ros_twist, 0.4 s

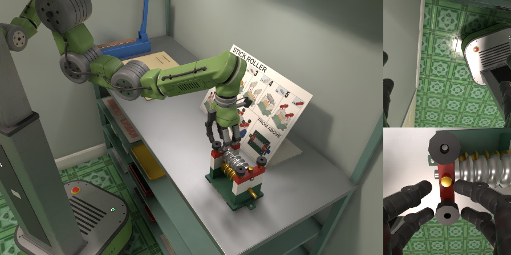R 148 -676 159, 0 0 -100, -52 -85 0, 23, tips 18 -24 146, 18 15 145, -18 24 146, -18 -24 146. L 418 256 161, 0 0 -100, -38 -92 0, 126, tips 18 74 147, 18 -74 147, -18 -74 147, -18 74 147. Base. Camera -536 -936 809, 68 36 -63, 48 -88 2

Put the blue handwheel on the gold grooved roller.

right_twist: {linear: {x: 0.000, y: 0.000, z: 0.000}, angular: {x: 0.00, y: 0.00, z: 0.00}}
right_gripper: {position: 0.040}
right_thumb: {thumb_x: 0.000, thumb_y: 0.000, thumb_z: 0.000}
right_index: {index_x: 0.000, index_y: 0.018, index_z: 0.001}
right_middle: {middle_x: 0.000, middle_y: -0.003, middle_z: 0.002}
right_ring: {ring_x: 0.000, ring_y: 0.006, ring_z: 0.000}
left_twist: {linear: {x: 0.000, y: 0.000, z: 0.000}, angular: {x: 0.00, y: 0.00, z: 0.00}}
left_gripper: {position: 0.126}
left_thumb: {thumb_x: 0.000, thumb_y: 0.000, thumb_z: 0.000}
left_index: {index_x: 0.000, index_y: 0.000, index_z: 0.000}
left_middle: {middle_x: 0.000, middle_y: 0.000, middle_z: 0.000}
left_ring: {ring_x: 0.000, ring_y: 0.000, ring_z: 0.000}
cmd_vel: {linear: {x: 0.000, y: 0.000}, angular: {z: 0.000}}
